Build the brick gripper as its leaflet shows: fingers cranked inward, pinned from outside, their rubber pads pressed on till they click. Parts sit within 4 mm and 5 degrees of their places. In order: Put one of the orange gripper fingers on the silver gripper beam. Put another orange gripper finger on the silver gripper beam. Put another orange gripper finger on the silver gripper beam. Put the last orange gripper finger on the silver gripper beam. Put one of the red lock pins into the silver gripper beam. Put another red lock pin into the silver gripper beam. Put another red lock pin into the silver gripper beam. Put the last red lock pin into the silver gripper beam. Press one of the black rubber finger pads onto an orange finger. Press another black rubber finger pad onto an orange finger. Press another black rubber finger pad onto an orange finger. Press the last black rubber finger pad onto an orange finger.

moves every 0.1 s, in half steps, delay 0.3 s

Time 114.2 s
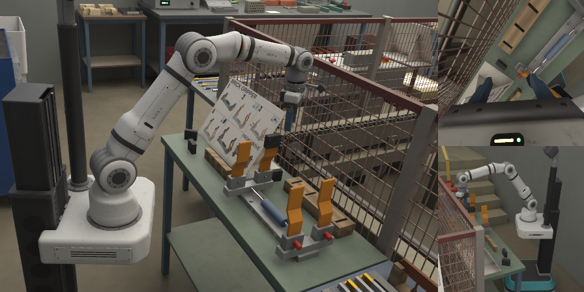C528 R574644573504600499478500402076e491578531

R518544516500430496500
R514544511500430496500
R510546511501430497500
R507548510504430498500
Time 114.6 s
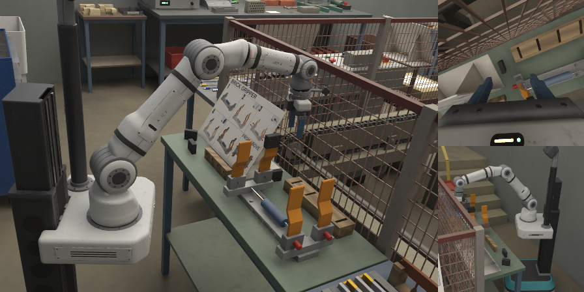C528 R580652577505600502530500405076e496582534

R502548508504430498500
R495548509501430497500
R491546509501430497500
R487546510502430499500
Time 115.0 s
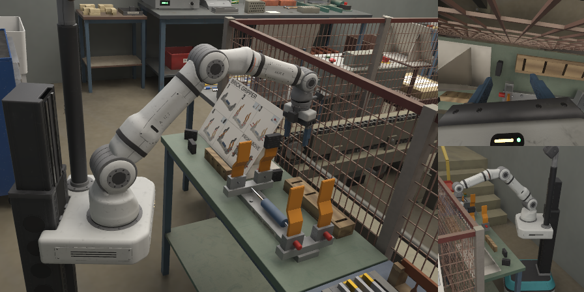C528 R582663579505600506574501432076e499585534

R484544508504430498500
R480546509504430498500
R474548510503430501500
R469552510503432501500
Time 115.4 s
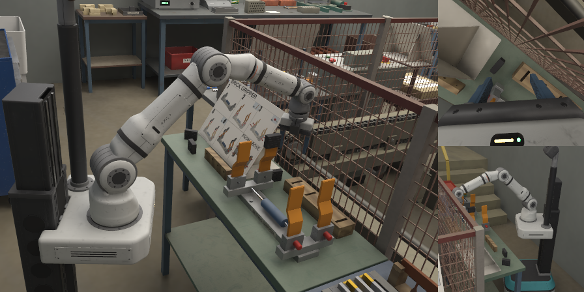C528 R579674581501599510599500484076e501587535

R467558511502446499500
R467558511502462499500
R477548508500480500500
R491534504
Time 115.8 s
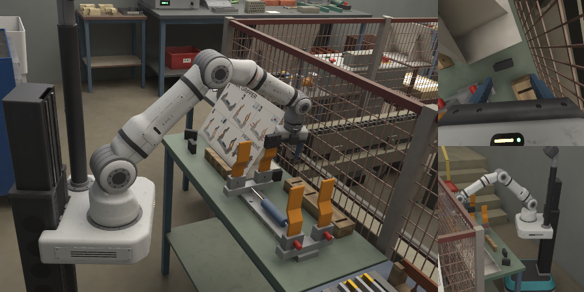C528 R573685584496599512595500531076e502589537

R498516501
R498504501500500500500
hold
hold
